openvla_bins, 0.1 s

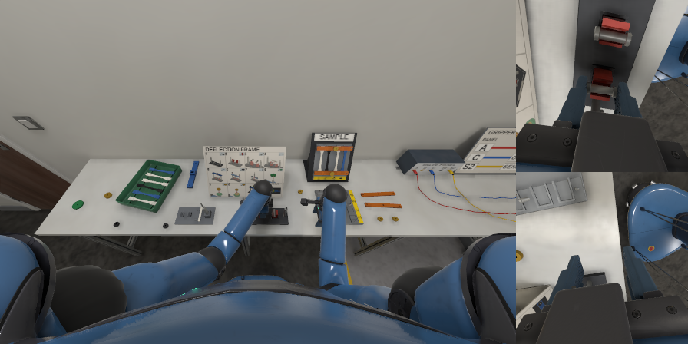R 271 210 792, 0 59 81, 0 81 -59, 54. L 22 200 878, 0 59 81, 0 81 -59, 38. Base. Head 0 54. Camera 897, 0 -59 -81

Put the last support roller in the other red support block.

128 128 128 128 128 128 147 127 129 129 128 128 128 79 128 128 128 128 128
